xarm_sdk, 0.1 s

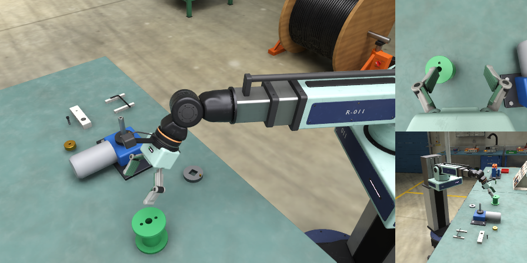R 723 121 128, 53 32 -78, 51 -86 0, 94. Base. Camera 602 641 755, -3 -75 -66, -100 5 0
arm.set_servo_cartesian([722.9, 121.1, 128.1, 180.0, -38.3, 30.8])
arm.set_gripper_position(831)
base.move(0.0, 0.0, 0.0)

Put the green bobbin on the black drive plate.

arm.set_servo_cartesian([708.1, 169.8, 106.1, 180.0, -38.3, 28.8])
base.move(-0.1, 0.2, 0.0)
